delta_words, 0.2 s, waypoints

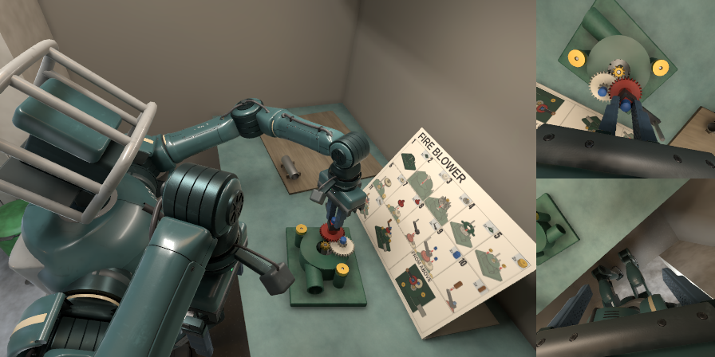R -62 430 219, -1 100 0, -26 0 -96, 110. L 166 594 520, 1 100 1, -49 0 87, 21. Base. Camera 733, 0 67 75, 100 -1 0

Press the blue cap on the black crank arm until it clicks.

R right 0 L up 5 open 8 B500500500
